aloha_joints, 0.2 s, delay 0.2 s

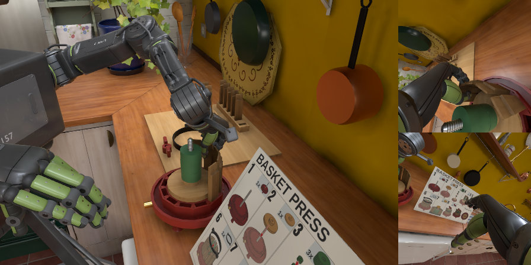R joints 118 76 -87 117 -94 61 -153, 478 -280 1223, 31 11 -94, 89 32 33, 96, tips 15 -12 123, 21 106 124, 4 106 125, -13 107 122, -28 104 102. L joints 112 8 -121 68 93 -104 113, 548 151 1058, -22 13 -97, -38 -92 -3, 22, tips 14 -28 124, 23 -65 126, 7 -65 126, -10 -40 64, -21 -39 58. Torso joints 452. Base. Camera 730 -478 1502, -28 81 -51, 95 32 -1
[1.947, 0.135, -2.110, 1.188, 1.618, -1.821, 1.973, 0.23, 0.014, -0.028, 0.124, 0.023, -0.065, 0.126, 0.007, -0.065, 0.126, -0.010, -0.040, 0.064, -0.021, -0.039, 0.058, 2.053, 1.330, -1.527, 2.040, -1.634, 1.070, -2.675, 1.00, 0.015, -0.012, 0.123, 0.021, 0.106, 0.124, 0.004, 0.106, 0.125, -0.013, 0.107, 0.122, -0.028, 0.104, 0.102, 0.452, 0.000, 0.000, 0.000]

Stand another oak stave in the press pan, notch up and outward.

[2.036, 0.186, -2.074, 1.208, 1.609, -1.868, 1.868, 0.22, 0.015, -0.029, 0.124, 0.023, -0.065, 0.126, 0.007, -0.065, 0.126, -0.010, -0.041, 0.066, -0.021, -0.039, 0.060, 2.053, 1.330, -1.527, 2.042, -1.635, 1.071, -2.673, 1.00, 0.015, -0.012, 0.123, 0.021, 0.106, 0.124, 0.004, 0.106, 0.125, -0.013, 0.107, 0.122, -0.028, 0.104, 0.102, 0.452, 0.000, 0.000, 0.000]
